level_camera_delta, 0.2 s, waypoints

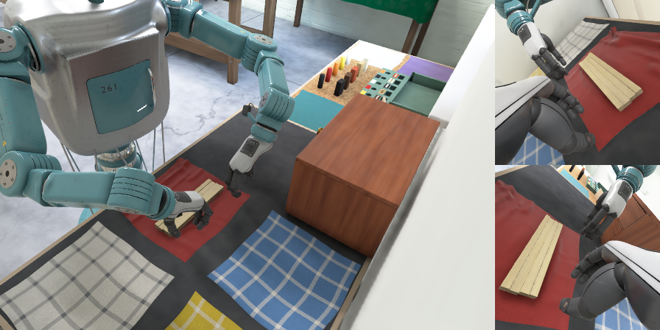R -97 634 487, 0 100 1, 79 -1 61, 36, tips 15 21 124, 21 72 125, 4 72 125. L 22 632 628, 0 100 0, 58 0 82, 36, tips 15 -21 124, 21 -72 125, 4 -72 125. Base. Camera 687, 4 67 74, 100 -6 0

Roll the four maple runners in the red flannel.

R503503490499484501501t500500500i500500500m500501500 L498504495500500500499t500500500i500500500m500500500 B500500500
